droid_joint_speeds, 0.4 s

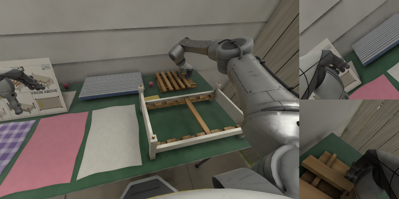R joints 87 47 -101 44 -102 85 -73, 763 -420 27, 0 1 -100, -1 -100 -1, 19, tips 15 30 134, 25 65 136, 7 66 135, -11 67 131. L joints 41 97 -17 121 -94 76 -138, 492 353 232, 0 0 -100, -100 0 0, 104, tips 9 10 133, 25 -112 135, 6 -113 135, -11 -113 131. Torso joints 568. Base. Head -12 46. Camera 134 -16 507, 68 -14 -72, -21 -98 0

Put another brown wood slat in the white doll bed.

[0.08, 0.07, 0.00, 0.09, 0.01, 0.07, 0.00, 0.96, 0.000, 0.000, 0.000, 0.000, 0.000, 0.000, 0.000, 0.000, 0.000, 0.000, 0.000, 0.000, 0.00, 0.00, 0.00, 0.00, 0.00, 0.00, 0.00, 0.00, 0.000, 0.000, 0.000, 0.000, 0.000, 0.000, 0.000, 0.000, 0.000, 0.000, 0.000, 0.000, 0.000, 0.000, 0.000, 0.000, 0.00, 0.00]
